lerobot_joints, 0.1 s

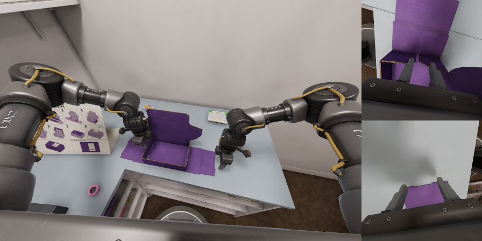R joints 89 26 -118 118 -64 -12 94, 409 -194 46, -2 1 -100, -99 10 2, 70. L joints 95 29 -120 112 -61 -9 73, 473 211 78, 7 -1 -100, 99 -14 7, 36. Torso joints 768. Base. Head 3 48. Camera 127 2 662, 67 4 -74, 5 -100 0
{"right_j1.pos": 89.1, "right_j2.pos": 26.3, "right_j3.pos": -118.3, "right_j4.pos": 117.8, "right_j5.pos": -64.3, "right_j6.pos": -12.4, "right_j7.pos": 94.2, "right_grip.pos": 64, "left_j1.pos": 95.4, "left_j2.pos": 29.0, "left_j3.pos": -119.9, "left_j4.pos": 112.4, "left_j5.pos": -61.4, "left_j6.pos": -9.3, "left_j7.pos": 72.7, "left_grip.pos": 33, "t1.pos": 768.2, "forward.pos": 0.0, "left.pos": 0.0, "turn_left.pos": 0.0, "pan.pos": 3.0, "tilt.pos": 48.0}

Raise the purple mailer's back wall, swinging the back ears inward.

{"right_j1.pos": 89.0, "right_j2.pos": 26.8, "right_j3.pos": -118.5, "right_j4.pos": 117.6, "right_j5.pos": -64.2, "right_j6.pos": -12.6, "right_j7.pos": 93.7, "right_grip.pos": 64, "left_j1.pos": 94.2, "left_j2.pos": 28.6, "left_j3.pos": -120.5, "left_j4.pos": 111.0, "left_j5.pos": -61.1, "left_j6.pos": -8.4, "left_j7.pos": 71.5, "left_grip.pos": 32, "t1.pos": 767.4, "forward.pos": 0.1, "left.pos": 0.0, "turn_left.pos": 0.0, "pan.pos": 3.0, "tilt.pos": 48.0}
